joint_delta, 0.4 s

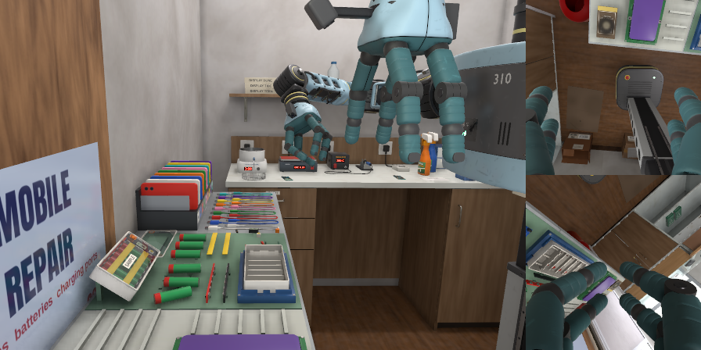R joints 59 85 -53 120 -51 79 73, 362 -218 228, -11 66 -74, -72 46 52, 11, tips 19 -14 131, 19 14 131, -19 14 131, -19 -14 131. L joints 119 62 -93 112 -68 106 -37, 402 249 315, 0 0 -100, 0 -100 0, 112, tips 19 66 131, 19 -66 131, -19 -66 131, -19 66 131. Torso joints 781. Base. Camera 573 596 351, -12 -97 -20, -99 12 1

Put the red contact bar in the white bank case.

R635183314367251562479499t500500500i500500500m500500500r500500500 L501502500503501500501500 B500500500
